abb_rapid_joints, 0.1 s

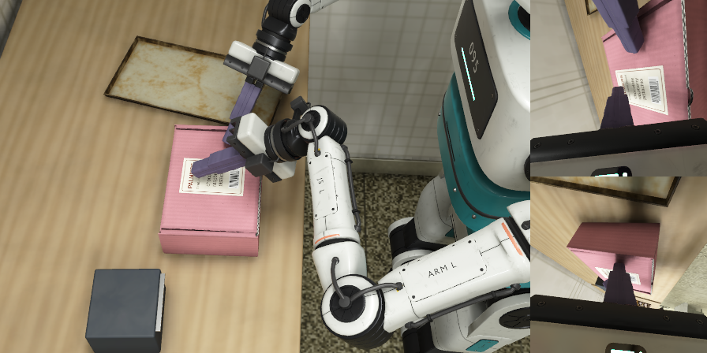R joints 29 48 -39 114 66 -54 -29, 500 -110 88, 42 62 -66, -89 40 -20, 0. L joints 60 15 -84 105 9 -83 -11, 551 -30 101, 79 -13 -60, -59 10 -80, 0. Torso joints 389. Base. Camera 443 661 1094, -1 -56 -83, -100 1 0
T_ROB_R: MoveAbsJ [28.6,48.3,-39.1,113.6,66.4,-53.8,-29.1], vmax, fine, tool0;
T_ROB_R: g_MoveTo 0.0;
T_ROB_L: MoveAbsJ [59.9,15.1,-84.5,104.7,9.0,-82.7,-11.3], vmax, fine, tool0;
T_ROB_L: g_MoveTo 0.0;
Set_torso [388.7];
Set_base [0.0,0.0,0.0];

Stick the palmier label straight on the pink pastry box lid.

T_ROB_R: MoveAbsJ [28.7,48.0,-39.4,113.2,66.1,-54.2,-29.0], vmax, fine, tool0;
T_ROB_L: MoveAbsJ [59.0,15.3,-85.0,102.4,8.4,-79.6,-11.5], vmax, fine, tool0;
Set_base [-0.2,0.0,0.0];
